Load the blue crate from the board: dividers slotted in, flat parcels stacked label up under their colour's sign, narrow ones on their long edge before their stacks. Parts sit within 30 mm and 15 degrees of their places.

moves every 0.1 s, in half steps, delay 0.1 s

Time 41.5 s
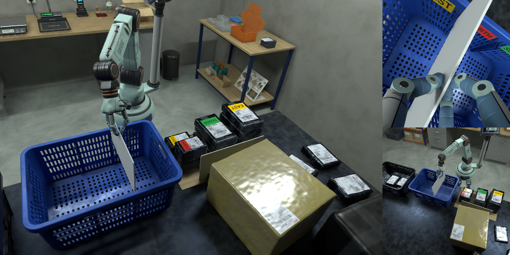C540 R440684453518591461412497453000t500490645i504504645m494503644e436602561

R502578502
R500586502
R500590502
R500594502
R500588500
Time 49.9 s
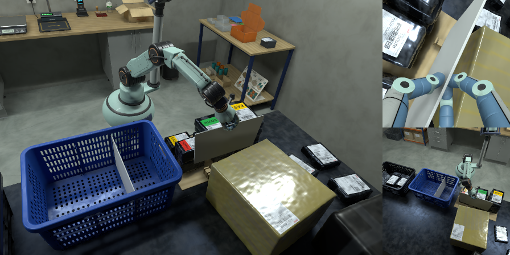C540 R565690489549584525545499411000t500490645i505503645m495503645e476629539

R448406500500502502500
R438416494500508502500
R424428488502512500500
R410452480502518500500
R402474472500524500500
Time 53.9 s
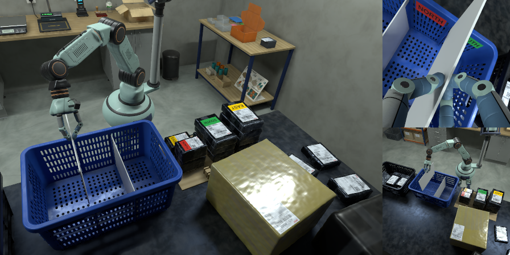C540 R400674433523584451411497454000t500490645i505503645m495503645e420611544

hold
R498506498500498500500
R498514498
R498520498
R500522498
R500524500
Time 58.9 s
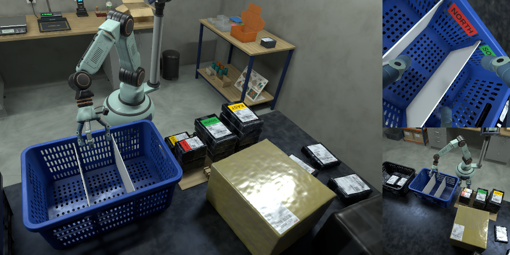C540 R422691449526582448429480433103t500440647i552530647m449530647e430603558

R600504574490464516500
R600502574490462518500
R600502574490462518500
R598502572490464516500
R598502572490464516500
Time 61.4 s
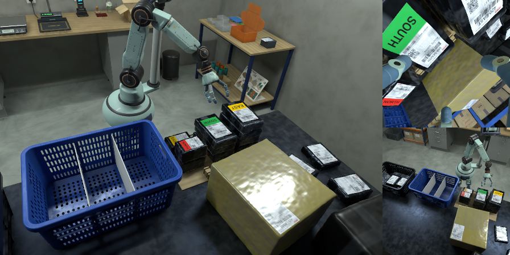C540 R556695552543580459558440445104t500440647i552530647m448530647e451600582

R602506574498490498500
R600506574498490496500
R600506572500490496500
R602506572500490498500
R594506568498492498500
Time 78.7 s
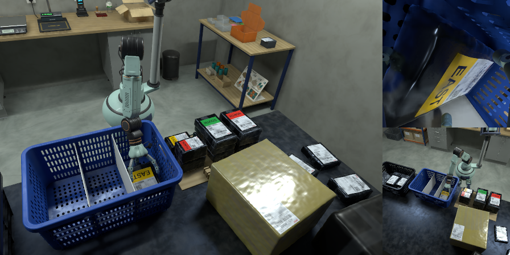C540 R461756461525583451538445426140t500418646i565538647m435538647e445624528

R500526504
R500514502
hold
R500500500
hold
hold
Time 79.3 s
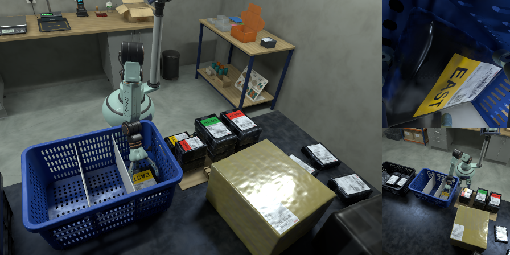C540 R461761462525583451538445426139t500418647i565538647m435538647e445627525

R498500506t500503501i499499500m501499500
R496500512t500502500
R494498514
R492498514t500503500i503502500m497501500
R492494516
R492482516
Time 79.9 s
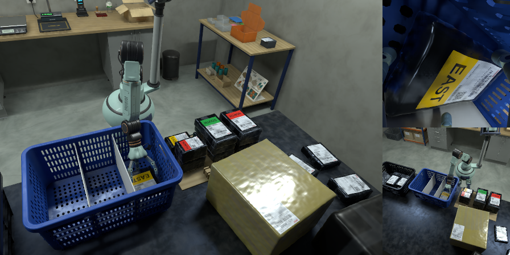C540 R459761464525583451538445426137t500420647i565538647m435538647e445626525

R494456512
R496432506
R498408502
R500390500
R500390500
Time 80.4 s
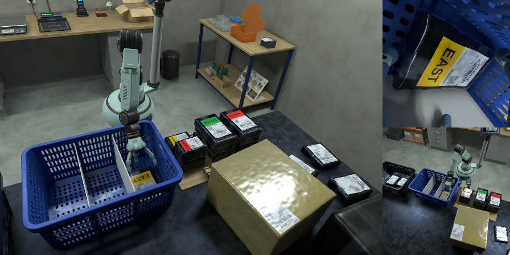C540 R458746467525583451538445426140t500422647i568539647m433539647e443615537

R498394500
R500392498
R500394498
R502392502
R506388506
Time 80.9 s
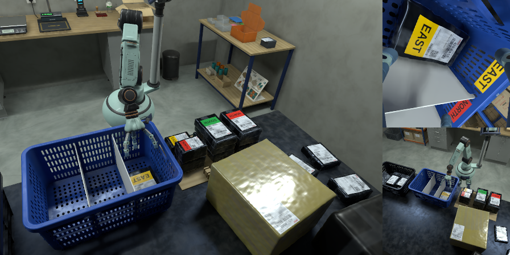C540 R458716467525583451538445426140t500422647i568539647m433539647e440603561

R526404522
R556430546
R554460544500500500500
R526484520
hold
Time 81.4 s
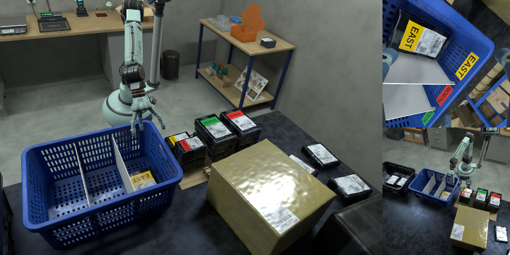C540 R467693475525583451538445426140t500422647i568539647m433539647e439598581

hold
hold
hold
hold
R500502502
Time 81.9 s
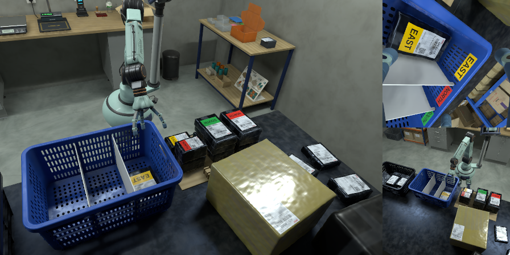C540 R468693475525584451538445426140t500422647i568539647m433539647e439598581

hold
hold
R508500506t500501500
R538500536498496500500t500512500i490494500m510495500
R572502568498490498500
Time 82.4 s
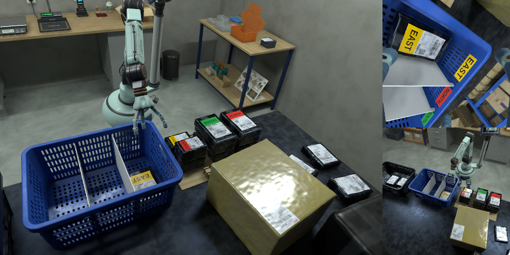C540 R469693476525583451538445426139t500423647i567539647m433539647e439598581

R588500586498486498500t500510499i491495499m509495499
R588500586500486498500t500505499i492495499m508495499
R588500584500486498500t500504500i497498500m503498500
R590500584500486498500t500504500i496497500m504497500
R592500586500486498500t500495500
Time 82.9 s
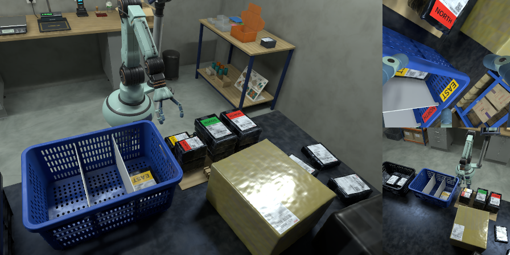C540 R495694502532582453547443432109t500437647i554531647m446531647e431597593

R592500586500486498500t500495500i497498500m503498500
R594504586500486498500t500503500i499500500m501500500
R594508584500486498500t500504500i498499500m502499500
R596512580500486496500t500506500i500501500m500501500
R598514578500486496500t500501500i499499500m501499500
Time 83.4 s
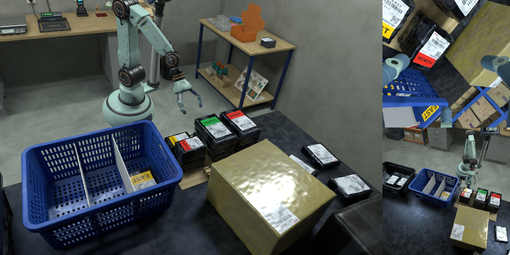C540 R520695525539581456554442439104t500438647i551530647m449530647e430597588

R598518576500488498500t500502500i501500500m499500500
R598520574500488498500
R600524572500488498500
R600524570500488498500
R600524570500488498500
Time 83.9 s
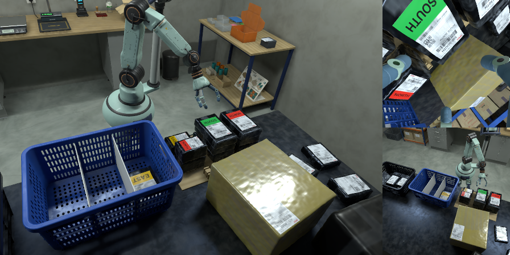C540 R544700544543581460559441445104t500440647i552530647m448530647e444598582

R600526570500488498500
R602526568498490498500
R602524568498490498500
R600524570500488498500
R600524570500488496500
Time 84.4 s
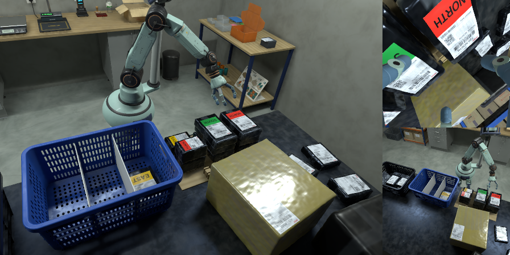C540 R573707567548580464564440452104t500440647i552530647m448530647e471607584

R600524568498490496500
R594522562498490498500
R558514538
R520506512
hold
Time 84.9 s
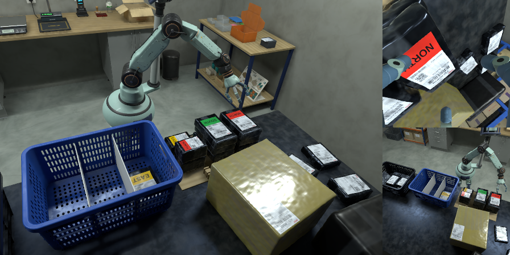C540 R592712580551579466566439457104t500440647i552530647m448530647e486615589

hold
hold
hold
hold
R500500498
R500500498
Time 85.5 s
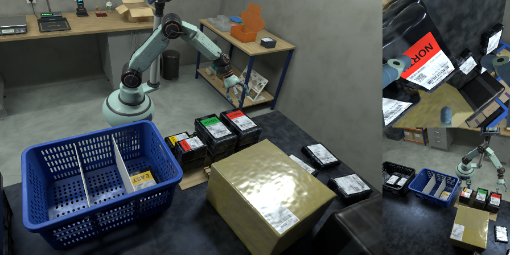C540 R592712580552579466566438457104t500440647i552530647m448530647e486615589

hold
hold
R526506456
R552512412
R562514394
R560512394
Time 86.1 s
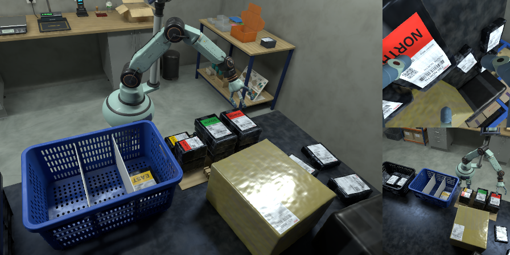C540 R599713567551579466566439457104t500440647i552530647m448530647e490619586

R558512396500502498500
R560512396
R562514394
R562514396498500500500
R558518398
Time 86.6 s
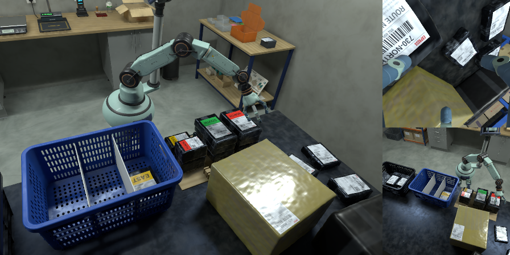C540 R616717539551579466566439456104t500440647i552530647m448530647e502633574

R552526410
R538542436500502498500
R522554464
R504544498
R488526524
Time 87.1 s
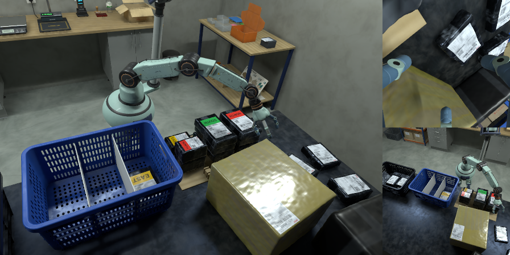C540 R626728522551579466566439455104t500440647i552530647m448530647e512655565

R480510540
R478502546
R478500546
R478500546
R476502546
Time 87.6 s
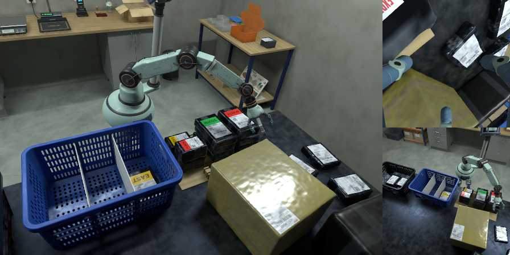C540 R620729534551579466565438456103t500441647i552530647m448530647e509645570

R478496542t500498499
R488468526
R494440512
R478446530500506500500
R458466558498514498500
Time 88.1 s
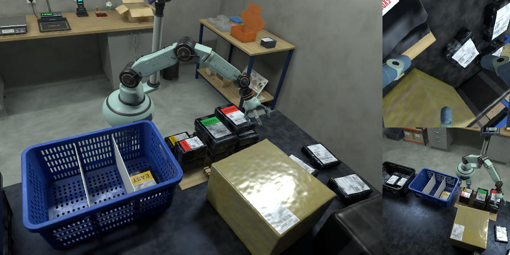C540 R616721541551579465565438455104t500439646i552530647m448530647e505638573

R448486580498518498500t500501501
R442500592498520498500
R440506594498522498500
R438506592498522498500
R438506592498522500500
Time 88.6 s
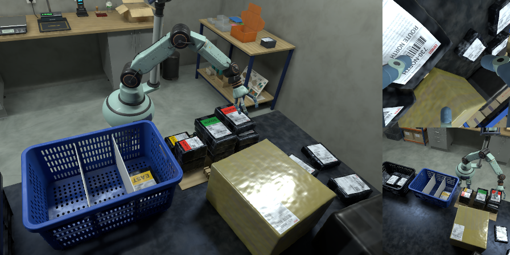C540 R598719565545576454553436445104t500440647i552530647m448530647e496624587

R440506592498522500500
R440506594498522498500
R438506594498522498500
R440506594498522498500
R444506586498522500500
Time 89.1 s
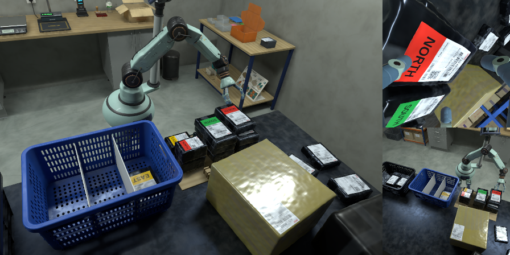C540 R582720588537575445541433438104t500440647i552530647m448530647e493621598

R464506554500514500500
hold
hold
hold
R496528508484500492500
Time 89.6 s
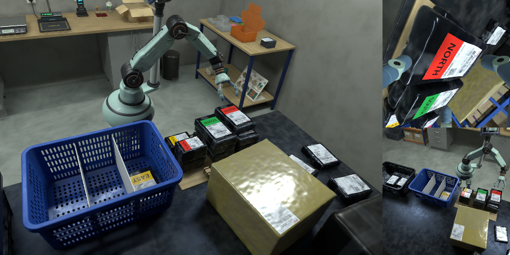C540 R576721597533574442536433435104t500440647i552530647m448530647e492621605

R492556516470500484500
R492566520464498480500
R492562516464498480500
R496558508466498480500
R504554496468498482500
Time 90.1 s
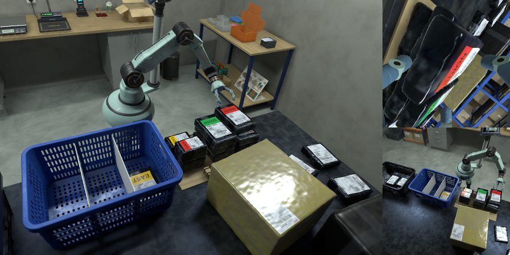C540 R574735600543549424524413457104t500440647i552530647m448530647e500633616

R514534476478500488500
R522514458488500494500
R524502452
R520500458
R512500476
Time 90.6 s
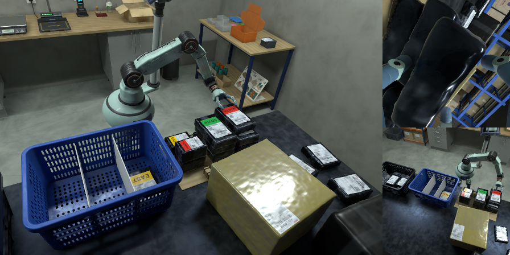C540 R579740591546534418517406470104t500440647i552530647m448530647e509646617

R504500492
hold
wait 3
R500500502
hold
hold
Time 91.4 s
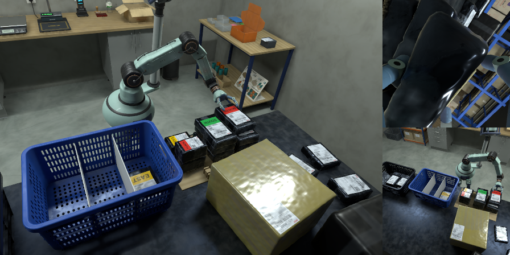C540 R580741589546534418517406470104t500440647i552530647m448530647e509646615

hold
Rt500511500i490494500m510494500
hold
Rt500510500i490494500m510494500
Rt500505500i490494500m510494500
Rt500492500i489494500m511494500
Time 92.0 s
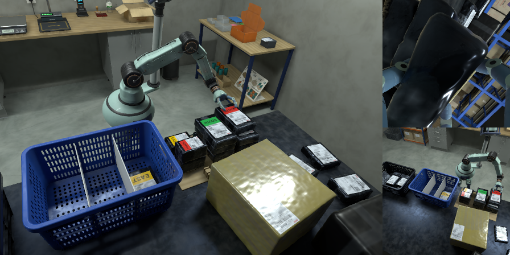C540 R580741589546534418517406470082t500450647i542524647m458524647e509646615

Ri489494500m511494500
Ri490494500m510494500
Ri490493500m511493500
Rt500508500i492494498m508494498
Rt500525497i476484489m524484489
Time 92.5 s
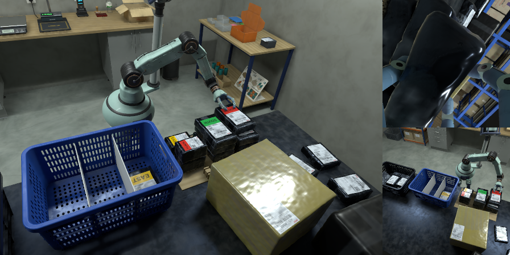C540 R580740589547534418516406470072t500442647i531521648m469521648e509646615

Rt500539491i463476477m537475477
Rt500540488i462473473m537473473
R500484500t500539487i470472476m530472476
R500452498t500537488i482474484m518474483
R500424494506500504500m517475484
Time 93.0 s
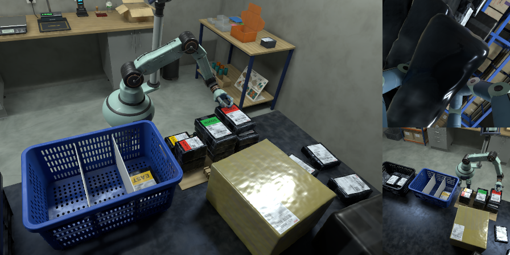C540 R580737589547532418516405472040t500454645i505518638m494518639e509646616

R504408486508502504500t500536489
R506400474510502506500
R510396466512504506500
R510396462512504506500
R508398460512504506500
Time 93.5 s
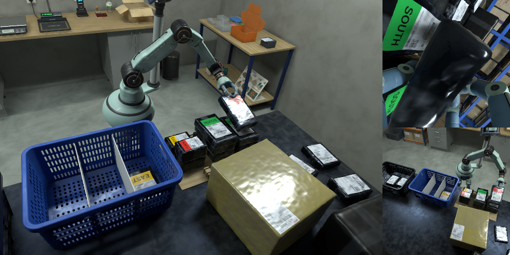C540 R582712583543543421520410462036t500454645i505515639m494515640e498627607

R500400454510502506500
R490404444510502506500
R474414438512504506500
R462426432510502504500
R450438428510502504500
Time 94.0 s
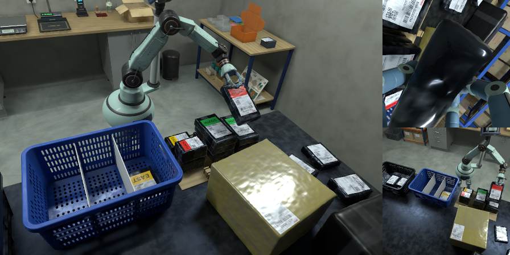C540 R579688569539556426525417451036t500454645i505515639m494515640e482613595

R440450426510502506500
R434458424508502506500
R430466424508502504500
R428472424508500504500
R426474424506500504500
